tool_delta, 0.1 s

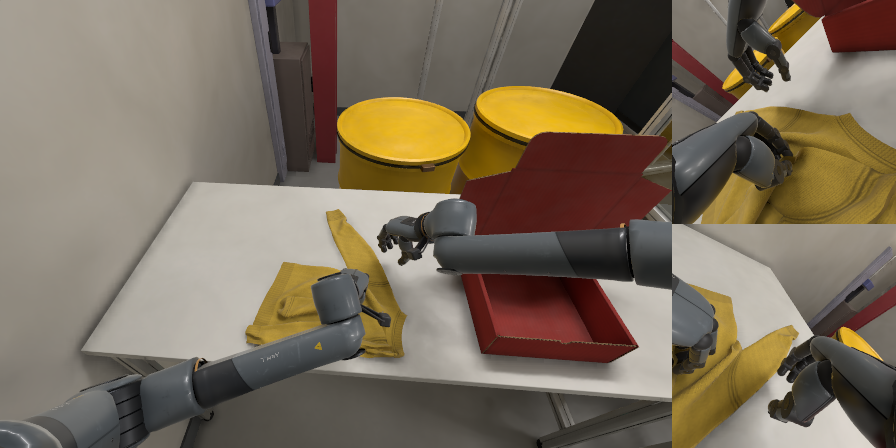R 145 583 465, 0 100 1, -57 -1 82, 36, tips 17 20 124, 26 73 125, 6 73 125, -15 73 121. L 46 637 355, 0 100 -1, -29 0 -96, 0, tips 17 -43 121, 25 -58 124, 6 -56 123, -13 -54 121. Base. Head 7 46. Camera 669, 0 72 70, 100 0 0

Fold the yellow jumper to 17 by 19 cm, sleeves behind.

R500500500500500500499t500500500i500500500m500500500r500501500 L501501491500500502500t501493497i499508497m500501500r500500500 B500500500
